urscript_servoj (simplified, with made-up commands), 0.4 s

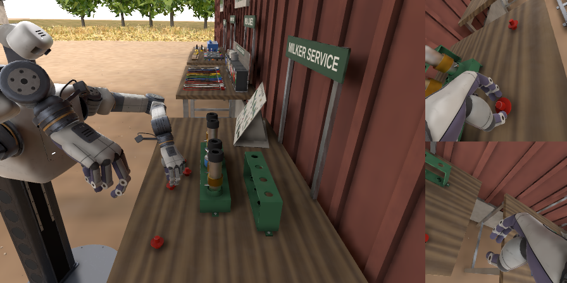R joints 127 67 -96 112 -92 85 -135, 504 -305 334, -1 -1 -100, 100 0 -1, 24, tips 15 27 124, 24 66 125, 6 67 125, -10 40 66, -21 39 59. L joints 56 62 -69 129 60 -58 22, 443 154 42, -1 0 -100, -71 71 1, 29, tips 15 -25 124, 23 -69 126, 7 -69 125, -10 -40 66, -21 -39 59. Torso joints 580. Base. Camera 797 -680 641, -20 88 -43, 97 22 1
right: servoj([2.2217, 1.1685, -1.6764, 1.9528, -1.6021, 1.4865, -2.3638])
right: rq_move(190)
right: set_thumb([0.015, 0.027, 0.124])
right: set_index([0.024, 0.066, 0.125])
right: set_middle([0.006, 0.067, 0.125])
right: set_ring([-0.010, 0.040, 0.066])
right: set_little([-0.021, 0.039, 0.059])
left: servoj([0.9854, 1.0818, -1.1984, 2.2459, 1.0482, -1.0095, 0.3847])
left: rq_move(178)
left: set_thumb([0.015, -0.025, 0.124])
left: set_index([0.023, -0.069, 0.126])
left: set_middle([0.007, -0.069, 0.125])
left: set_ring([-0.010, -0.040, 0.066])
left: set_little([-0.021, -0.039, 0.059])
set_torso([0.580])
set_base([0.000, 0.000, 0.0000])

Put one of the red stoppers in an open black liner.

right: set_thumb([0.014, 0.027, 0.124])
right: set_index([0.024, 0.067, 0.126])
left: servoj([0.9698, 1.0840, -1.2028, 2.2478, 1.0203, -0.9922, 0.3894])
left: rq_move(182)
left: set_thumb([0.015, -0.027, 0.124])
left: set_index([0.023, -0.066, 0.126])
left: set_middle([0.007, -0.066, 0.125])
left: set_little([-0.022, -0.039, 0.059])
